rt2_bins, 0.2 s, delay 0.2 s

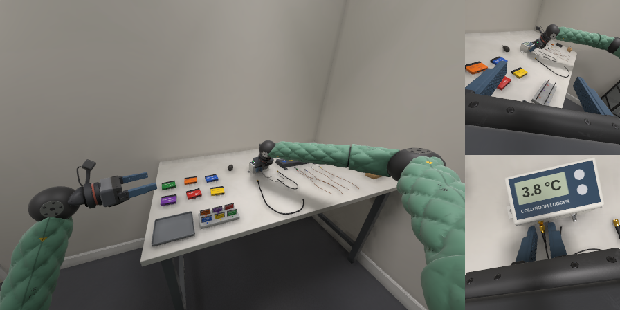R 940 -381 35, 50 -4 -87, 8 -99 9, 19. L 643 150 228, 44 -90 -8, -88 -44 14, 110. Camera 151 -23 521, 89 -21 -41, -23 -97 0

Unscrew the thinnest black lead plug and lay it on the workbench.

0 128 126 128 187 133 128 210 128 128 128 128 128 128 0
